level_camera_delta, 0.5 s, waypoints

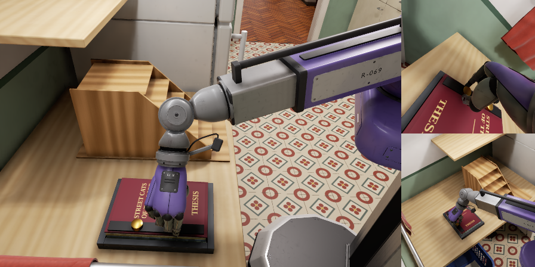R -27 520 349, 1 100 0, -9 0 -100, 0, tips 11 32 121, 16 62 122, 7 32 75, -8 28 68, -17 30 58. Base. Camera 576, 3 62 79, 100 -4 0

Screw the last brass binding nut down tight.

R498498500500548501499t511532483i506470488m500500496r500500495l501501499 B500500500
